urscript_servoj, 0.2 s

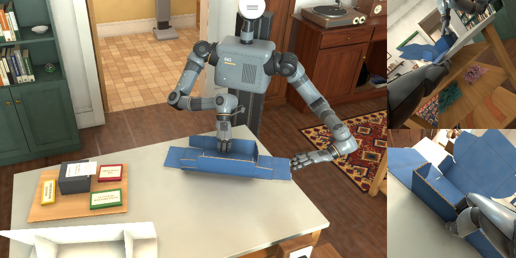R joints 41 21 -52 112 22 -93 52, 516 52 818, -6 -2 -100, 95 32 -6, 0, tips 17 39 123, 24 53 123, 6 52 124, -13 49 119. L joints -13 39 27 103 98 -84 -69, 426 412 732, 20 -31 -93, -49 79 -36, 25, tips 58 -103 74, 33 -140 100, 6 -150 105, -22 -143 99. Torso joints 529. Base. Camera 1755 355 1829, -76 -28 -58, -36 93 1
servoj([0.7232, 0.3684, -0.9028, 1.9626, 0.3831, -1.6221, 0.9073]) # right
rq_move(255) # right
set_thumb([0.017, 0.039, 0.123]) # right
set_index([0.024, 0.053, 0.123]) # right
set_middle([0.006, 0.052, 0.124]) # right
set_ring([-0.013, 0.049, 0.119]) # right
servoj([-0.2295, 0.6863, 0.4659, 1.7955, 1.7049, -1.4649, -1.2073]) # left
rq_move(187) # left
set_thumb([0.058, -0.103, 0.074]) # left
set_index([0.033, -0.140, 0.100]) # left
set_middle([0.006, -0.150, 0.105]) # left
set_ring([-0.022, -0.143, 0.099]) # left
set_torso([0.529])
set_base([0.000, 0.000, 0.0000])

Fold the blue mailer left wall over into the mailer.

servoj([0.7163, 0.3680, -0.9104, 1.9467, 0.3868, -1.6137, 0.9064]) # right
set_thumb([0.022, 0.074, 0.104]) # right
set_index([0.023, 0.036, 0.115]) # right
set_middle([0.006, 0.042, 0.118]) # right
set_ring([-0.013, 0.047, 0.118]) # right
servoj([-0.2327, 0.6745, 0.4488, 1.8467, 1.6868, -1.4389, -1.1645]) # left
set_thumb([0.059, -0.103, 0.074]) # left
set_index([0.033, -0.143, 0.096]) # left
set_middle([0.006, -0.153, 0.101]) # left
set_ring([-0.022, -0.146, 0.095]) # left
set_base([0.000, 0.000, -0.0003])
